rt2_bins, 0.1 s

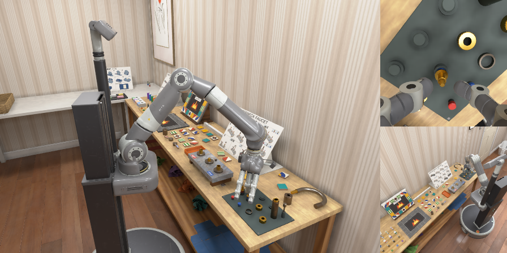R 590 -142 81, -3 -5 -100, -57 -82 6, 27, tips 0 -27 176, 30 122 160, 0 24 178, -30 125 157. Base. Camera 159 -1099 822, 14 91 -39, 99 -16 -1

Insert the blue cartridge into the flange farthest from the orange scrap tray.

0 128 128 123 128 128 128 209 128 128 128 128 128 128 128 128 128 128 128 128 128 128 128
